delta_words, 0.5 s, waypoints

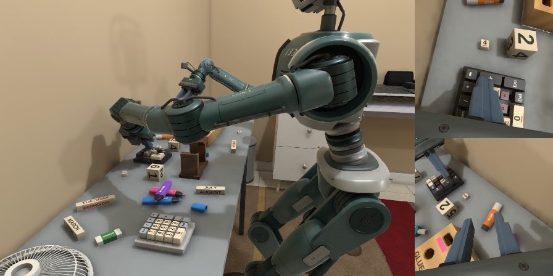R -120 276 1177, -55 64 -53, -69 0 72, 29. L -209 376 938, 19 77 60, 95 0 -30, 0. Base. Camera 426, 0 35 94, 100 0 0

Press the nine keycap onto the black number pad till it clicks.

L down 20
